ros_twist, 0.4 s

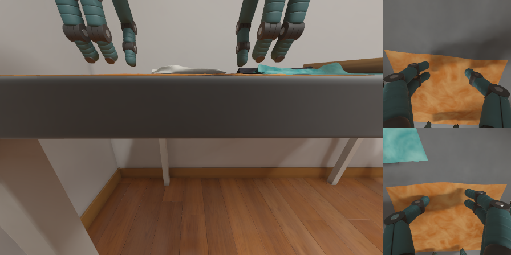R 390 -90 30, -2 0 -100, -100 -1 2, 67, tips 0 -43 145, 12 42 146, -12 42 147. L 393 110 30, 0 0 -100, 100 1 0, 68, tips 0 43 146, 12 -42 146, -12 -42 147. Base. Head 0 23. Camera 176 0 2, 92 0 -39, 0 -100 0

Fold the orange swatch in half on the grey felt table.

right_twist: {linear: {x: 0.000, y: -0.001, z: -0.024}, angular: {x: 0.00, y: 0.00, z: 0.00}}
right_gripper: {position: 0.068}
right_thumb: {thumb_x: 0.000, thumb_y: 0.000, thumb_z: 0.000}
right_index: {index_x: 0.000, index_y: 0.000, index_z: 0.000}
right_middle: {middle_x: 0.000, middle_y: 0.000, middle_z: 0.000}
left_twist: {linear: {x: 0.000, y: 0.000, z: -0.022}, angular: {x: 0.00, y: 0.00, z: 0.00}}
left_gripper: {position: 0.069}
left_thumb: {thumb_x: 0.000, thumb_y: 0.000, thumb_z: 0.000}
left_index: {index_x: 0.000, index_y: 0.000, index_z: 0.000}
left_middle: {middle_x: 0.000, middle_y: 0.000, middle_z: 0.000}
cmd_vel: {linear: {x: 0.000, y: 0.000}, angular: {z: 0.000}}
head: {pan: 0.00, tilt: 0.00}
